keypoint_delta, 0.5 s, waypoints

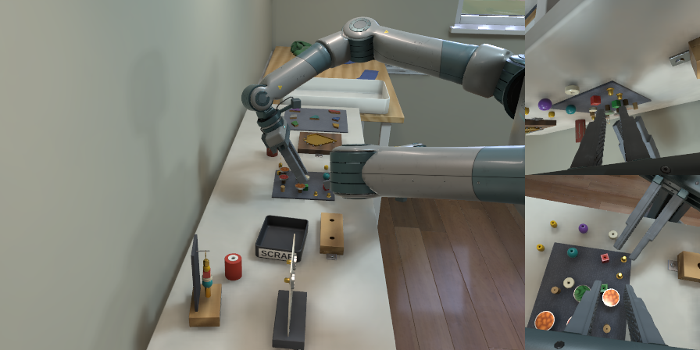R 117 661 1269, 50 87 -5, -9 0 -100, 36. L 197 670 1244, -70 51 50, -58 0 -81, 22. Base. Camera 722, 0 46 89, 100 -1 0

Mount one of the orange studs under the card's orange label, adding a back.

R499522499 L500527498 B500500500
